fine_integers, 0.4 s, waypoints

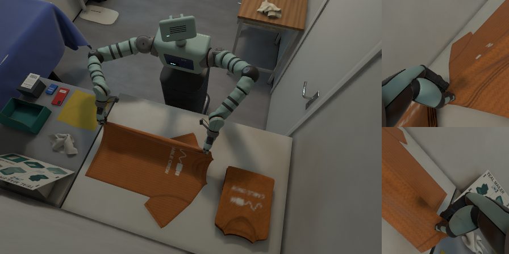R 625 -309 128, 11 0 -99, 99 0 11, 0, tips 13 29 105, 18 41 105, 3 40 104. L 622 309 128, 11 0 -99, -99 0 -11, 0, tips 15 -34 104, 18 -47 106, 4 -45 105. Base. Camera 1034 333 1315, -40 -11 -91, -28 96 1
62477,-30868,12806,21649,21673,1228,0,1262,2943,10454,1797,4105,10515,345,3968,10449,62204,30926,12846,-21659,21602,-1245,0,1493,-3410,10367,1786,-4698,10581,374,-4468,10538,0,0,0

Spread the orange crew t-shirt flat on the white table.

64073,-30833,16041,21362,21382,1735,0,1964,7099,7766,1407,1332,8692,459,2651,9599,63766,30892,16085,-21374,21353,-1697,0,1906,-7098,7908,1520,-1789,8847,435,-2952,9624,-3,8,3
